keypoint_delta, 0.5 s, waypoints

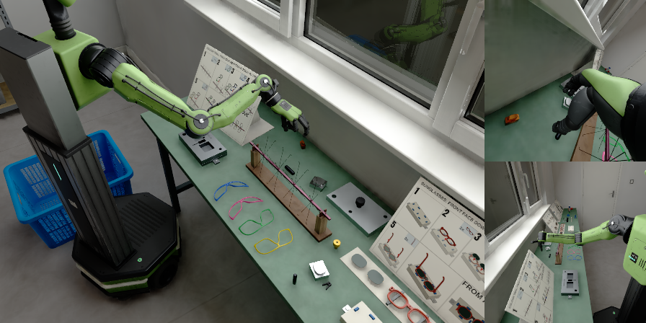R 173 998 1207, 20 97 -9, 78 -22 -58, 72, tips 15 3 124, 24 90 125, 6 91 125, -10 40 66. Base. Camera 1151, -2 69 72, 100 3 0

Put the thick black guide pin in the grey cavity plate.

R511552429486488542416522481t500500500i500500500m500500500r500500500 B500500500
